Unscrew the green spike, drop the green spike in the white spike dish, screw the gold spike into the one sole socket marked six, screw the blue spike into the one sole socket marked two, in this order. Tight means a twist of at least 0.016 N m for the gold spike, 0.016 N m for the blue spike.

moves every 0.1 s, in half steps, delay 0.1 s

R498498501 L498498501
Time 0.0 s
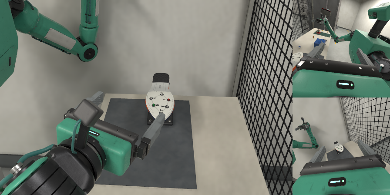C534 R498571354541507591590510458110e410631322 L440553506482507402402490517110e430639565

hold
R498492505503500501500
R501486511507498501500e505498502
R504480516512498500500e505496502 L496500502
R507474521514498501500e507496501
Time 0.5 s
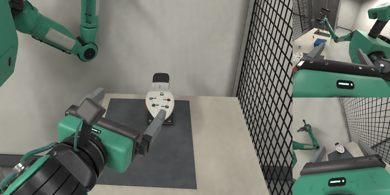C534 R498569356540503591591513459110e411631322 L440553506482507402402490517110e430639565

R509466529520496503500e511496503
R511458533525496504500e511496503
R515452535531494506500e512494505
R517448536534494509500e514494504
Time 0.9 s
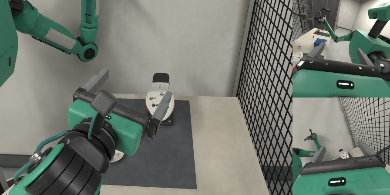C534 R501561363537488592591522466110e413629322 L440553506482507402402490517110e430639565

R520444537541494512500e515494506
R522444536545492516500e515494506
R528442535548490521500e517492507
R535444531550490525500e520490507
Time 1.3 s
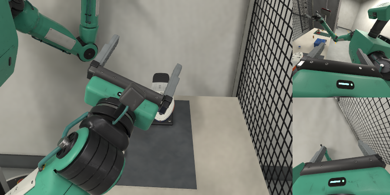C534 R507549370535464587589542481110e416627323 L440553506482507402402490517110e430639565

R542448527554490532500e520490507
R550456525555490538500e520488507
R558470523556490544500e520488507
R571484521557490551500e523488508
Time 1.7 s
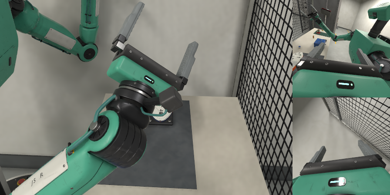C534 R518540375542443570574567510110e420624324 L440553507482507402402490517110e430639565

R580504520556490556500e523488508
R588524523557492562500e523484508
R592550527555494570500e523484508
R593578540555490579500e526482511
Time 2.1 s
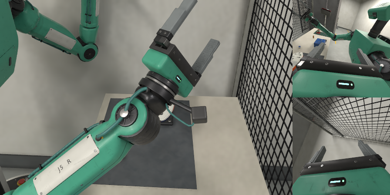C534 R537545380565443550537581545110e424621326 L440553507482507402402490517110e430639565

R585598577561480587500
R567608623566470592500
R544612656568466591500e554480544
R522612661562470589500e554476545
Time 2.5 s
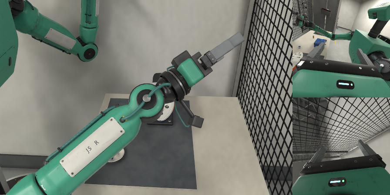C534 R552567403585471544478556580110e433618332 L440553507482507402402490517110e430639565

R504620662560476593500e553472546
R486626654553484592500e553466546
R467634648546492593500e550464546
R454630628538502591500e546460543
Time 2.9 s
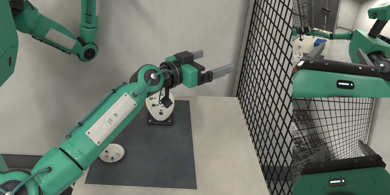C534 R550595436586510550450494587110e443613342 L440553507482507402402490517110e430639565

R446610602536508590500e546442534
R446576568534514586500e543420520
R452546533531520581500e535414510
R450532513525524575500e529410507
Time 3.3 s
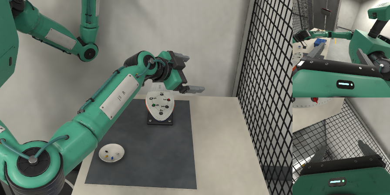C534 R540613452572548549479448583110e452599347 L440553507482507402402490517110e430639565

R449528503519528572500e523410505
R447524495515532569500e520412507
R447520486510536565500e515416507
R447516479508538560500e510424506 Le502500499
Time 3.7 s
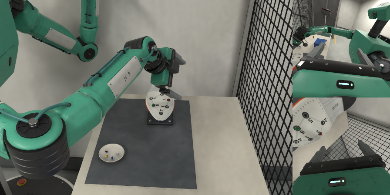C534 R529619452552574542527439574110e455581348 L440554507482507402402490517110e430640566

R447510474503540555500e507430508 Le498498496
R448504471500540550500e503432510
R451502470497538545500e502442508 Le499502498
R457496471496536539500e499448507
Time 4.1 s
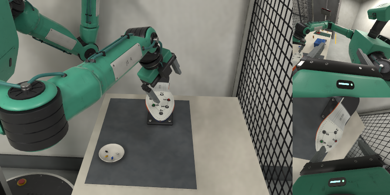C534 R519621446532590530567456559110e456567349 L440554507482507402402490517110e431640566

R460492472498532533500e498452505
R461496474496530530500e497464504
R469490476495526523500e498468505
R473492480495522521500e497468506
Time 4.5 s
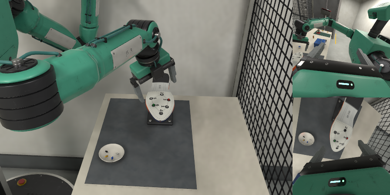C534 R512619441518596522587474543110e455558349 L440553507482507402402490517110e430639565

R477492483497518515500e498478505
R482492487497514511500e498482505
R486494492498510508500
L496498497
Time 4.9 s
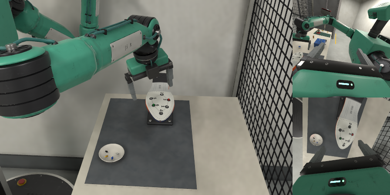C534 R508619438511598518593484533110e454553350 L440554507482507402402490517110e430639565

hold
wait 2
R496498497
R497504499500500500460
R499518503502500499460
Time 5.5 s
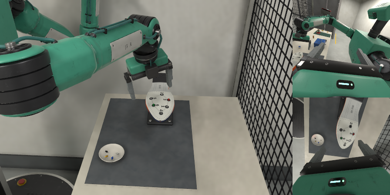C534 R508619438510598518593484533102e454553350 L440553507482507402402490517110e430639566

R502534508503500501460
R505548509503500501460
R505550509500500500460
R501538506500500500475
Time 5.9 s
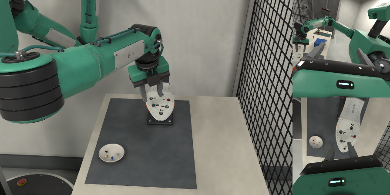C534 R509628440510598519593484533022e456559351 L440553507482507402402490517110e430639566

R499520503
hold
hold
hold
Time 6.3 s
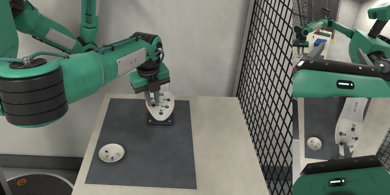C534 R509631441510598519593484533016e457561352 L440553507482507402402490517110e430639566

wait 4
R496496497
hold
hold
hold
R497506499502500499495e502500504
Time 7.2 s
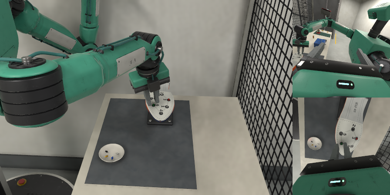C534 R509631441510598519593484533016e457560352 L440553507482507402402490517110e430639566

R498512501
R498512501
R498508501
R500504500
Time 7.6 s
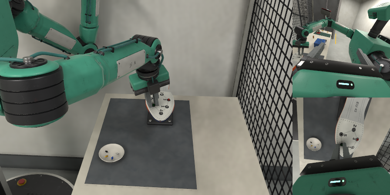C534 R509633441510598520593484533011e457561352 L440553507482507402402490517110e430639565

hold
hold
R496498497500500500489
hold
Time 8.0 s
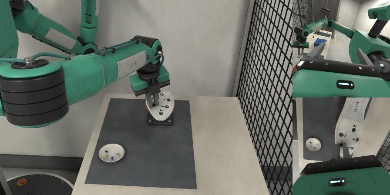C534 R509634441510598519593484533008e457561352 L440553507482507402402490517110e430639565

hold
hold
R495502498499492498500
R495502498495456491500
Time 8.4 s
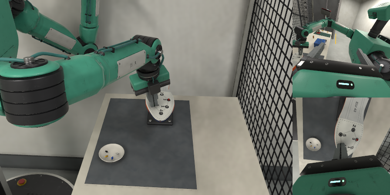C534 R509633441511597520592483535002e457561352 L440553507482507402402490517110e430639565

R495502498490416485500
R495502498488396482500e502510504
R495504498488392482500
R495504498489390481500
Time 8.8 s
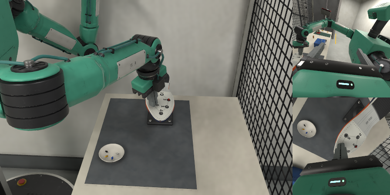C534 R509633441511598519547478585001e457563352 L440554507482507402402490517110e430639566

R495504498489392481500e503514501
R497510499488392479500
R497510499487392480500e503508505
R497510499487396480500e504510507
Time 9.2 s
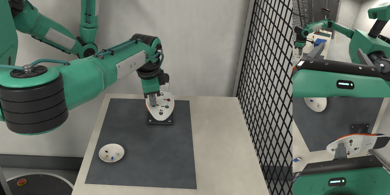C534 R509632441510597520470484594000e457564351 L439553507482507402402490517110e430639565

R498510501492432489500
R498508501497472495500
hold
hold
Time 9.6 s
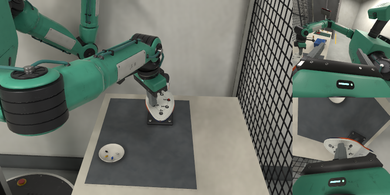C534 R509632441510598519443490581000e457564351 L439553507482507402402490517110e430639565

R499498498
hold
hold
hold
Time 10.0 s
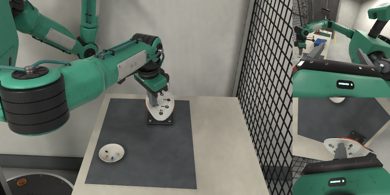C534 R509632441510598519443490581000e457564351 L440553507482507402402490517110e430639566

R497500499
R497500499500500500514
R497500499500500500511
hold
hold
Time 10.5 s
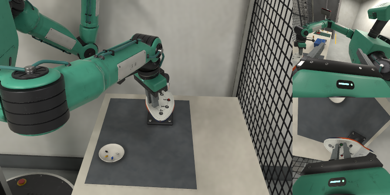C534 R509632441510598519443490581011e457564352 L440553507482507402402490517110e430639566

hold
hold
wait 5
R497498499501508502500
R497498499505544509500
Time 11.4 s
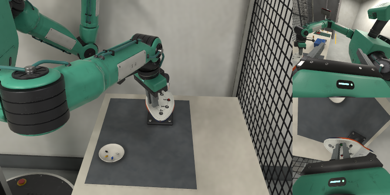C534 R509632441510598519444489582011e457564352 L440553507482507402402490517110e430639565

R497500499509584516500e502498504
R499500498511604519500
R497500499512608521500e501492506
R497502499512610521500
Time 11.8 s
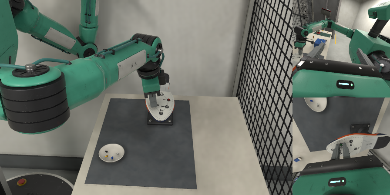C534 R509633441510598519511480597011e457563352 L440553507482507402402490517110e430639565

R499500498512610521500
R499500498512608521500e502496504
R497502499512610521500
R497500499511610519500e501492506
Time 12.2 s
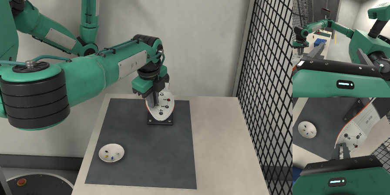C534 R509633442510598519580481557011e457562353 L440553507482507402402490517110e429639565

R499504498511608519500
R500502500513610520500e500492504
R499500498512602518500
R496500497507566512500
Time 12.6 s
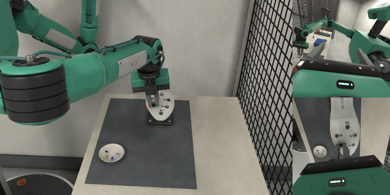C534 R510634442510598519598493482011e457560353 L440553507482507402402490517110e430639566

hold
hold
hold
R497500499500500500489
hold
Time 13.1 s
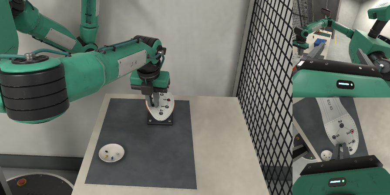C534 R509634442510598519596496472011e457560353 L440553507482507402402490517110e430639566

hold
hold
R499500498498476496500
R499500498493436488500
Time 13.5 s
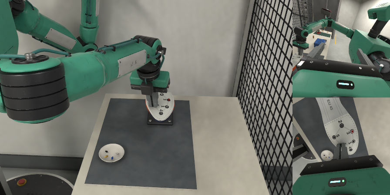C534 R509634442510598518596495473005e457560353 L440553507482507402402490517110e430639566

R497498499492408481500e502512499
R497498499491396480500
R497500499489396481500e501506502
R497500499488394479500
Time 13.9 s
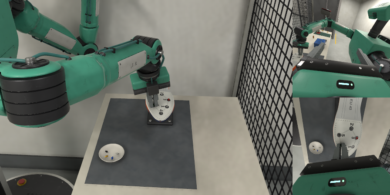C534 R509634442510598519591483539005e457562353 L440553507482507402402490517110e430639566

R497500499488396479500
R497500499489396481500e503514501
R497500499489396481500
R497500499488396479500e501506502
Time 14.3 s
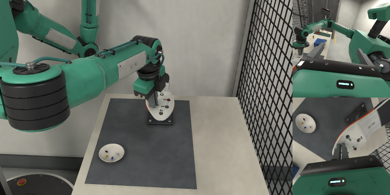C534 R509634442510598519536479591005e457564352 L440553507482507402402490517110e430639565

R497500499488394479500
R497500499489394481500
R497500499489396481500e501508502
R497500499488398479500
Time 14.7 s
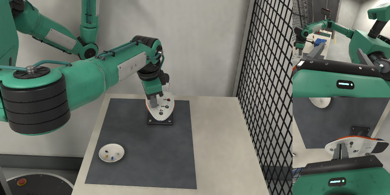C534 R509634442510598520460486590005e457565352 L440553507482507402402490517110e431639566

R497500499488396479500
R497500499489396481500e503508501
R497500499489396481500 Le493500495
R497500499488396479500
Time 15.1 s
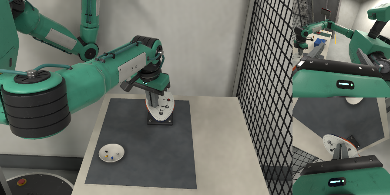C534 R509634442510598520407502538005e457566352 L440553507482507402402490517110e429639565

R499500498488394479500e501510502
R499500498489396481500
R497500499488394479500e501506502
R499500498490396478500
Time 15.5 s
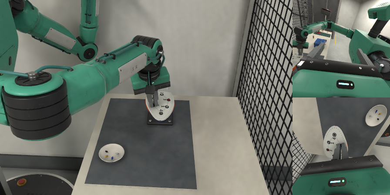C534 R509634442509598519409516462005e457568352 L440553507482507402402490517110e430639565

R499500498488396479500e501506502
R499500498489394481500
R499500498488396479500e502504504
R499500498490396478500
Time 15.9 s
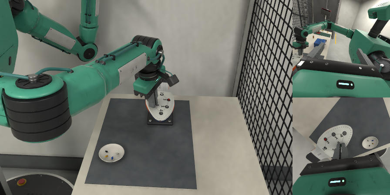C534 R509634442509598519464521409005e457569352 L440553507482507402402490517110e429639565

R499500498490396478500e501504502
R499500498489394481500
R499500498489396481500e502504504
R499500498488396479500 Le504500500
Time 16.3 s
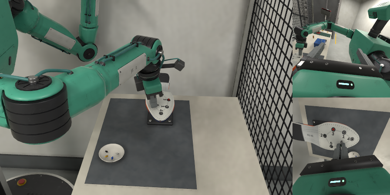C534 R509634442509598519541514410005e457569352 L440553507482507402402490517110e429639565

R499500498493420483500
R499500498496460493500
R497500499499490498500
hold
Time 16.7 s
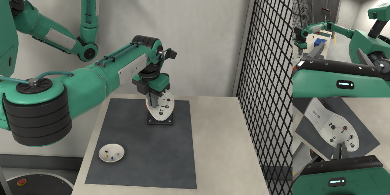C534 R509634442509598519578505437005e457570352 L440553507482507402402490517110e430639566

hold
hold
R499500498500500500514
R499500498500500500507e502498504
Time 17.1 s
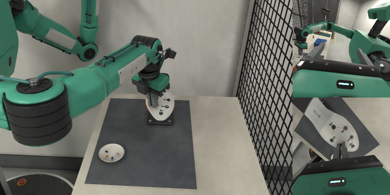C534 R509634442510598519578504437006e457570352 L440553507482507402402490517110e430639566

Re500496504
Le503502501
R497498499503526505497
R497498499508568514500
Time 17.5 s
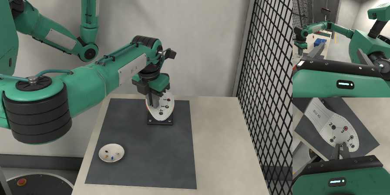C534 R509634442510598519577505436010e457569352 L440553507482507402402490517110e430639566

R497500499511598519503
R498498496512610521500e501500502
R498498496512612521500
R497498499512610521500e501496502
